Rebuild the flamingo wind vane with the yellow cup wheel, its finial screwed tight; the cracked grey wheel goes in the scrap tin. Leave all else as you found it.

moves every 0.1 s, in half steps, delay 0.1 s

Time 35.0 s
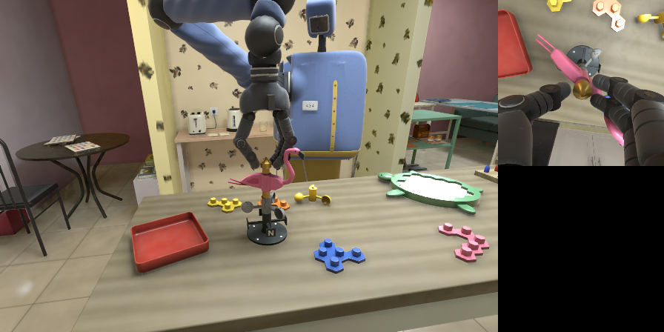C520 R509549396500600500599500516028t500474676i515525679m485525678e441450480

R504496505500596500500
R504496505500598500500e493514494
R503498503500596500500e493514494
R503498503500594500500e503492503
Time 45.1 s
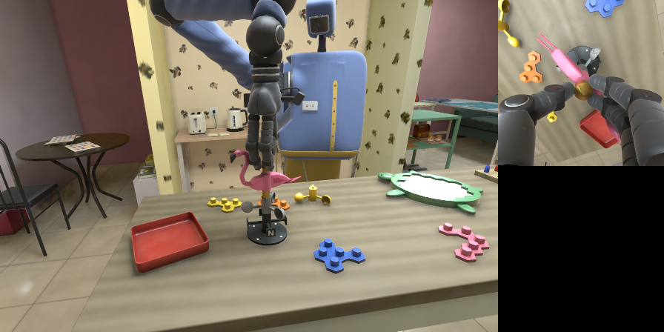C520 R510549397500600500466500406017t500480677i515520678m485520679e442447481

R501496502500456500500e514476507
R502496504499420503500t500506498
R501496502499402503500t500507497e511480506
R501496502500400500500t500508497i500493498m500494498
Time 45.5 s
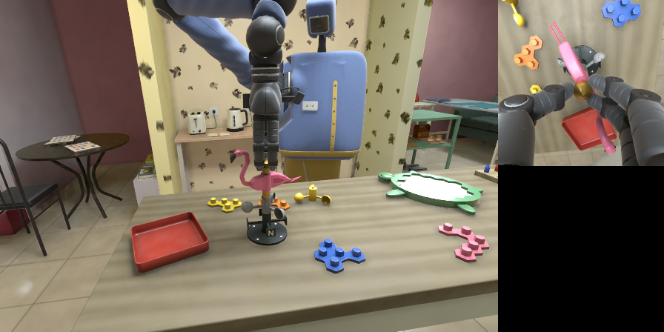C520 R509549396500600500504500400017t500480677i515519678m485519678e444443483

R500496500500400500500i500493497m500493497e511482506
R500496500500400500500t500509496i500492497
R500496500501400502500e517480503
R502496499501400502500t500509497
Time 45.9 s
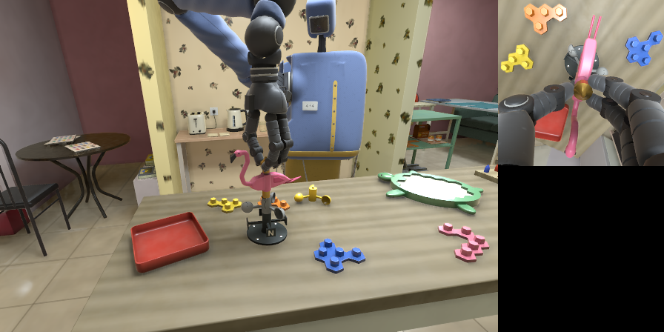C520 R509549396500600500570500428016t500480676i515519678m485519678e447438485

R502496499500400500500e518478505
R502496499500400500500
R502496499498400501500
R504496498498398501500e521478504
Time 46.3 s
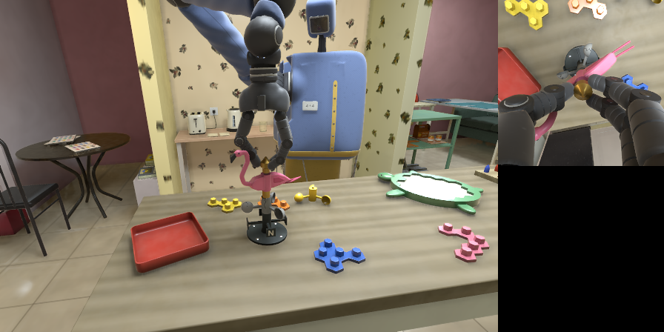C520 R509549396500600500600500493016t500480676i515519678m485519678e450433486

R504496498500396500500
R505496498501396502500e528474503
R505496498499396503500
R506496499498396501500e528474505
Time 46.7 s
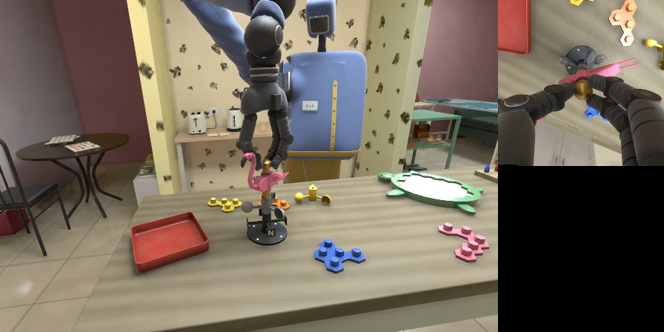C520 R509549395500600500578500563016t500480676i515519678m485519678e455428488

R506496499500396500500
R506496499500394500500
R507496501498394501500e531474506
R507496501498396501500
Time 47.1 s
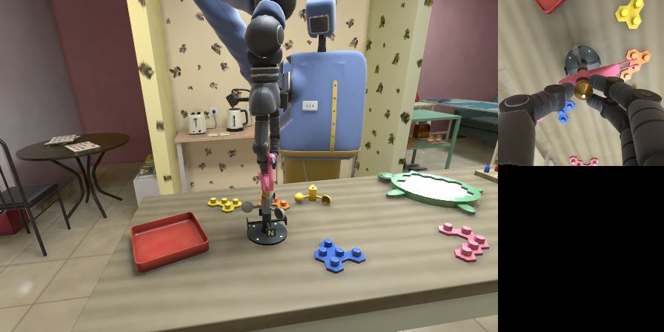C520 R509549395500600500513500599016t500481676i515520678m485519678e461422489

R508496503500398500500
R508496503500398500500
R506496504498398501500e513492501
R506496504498400501500e504500498
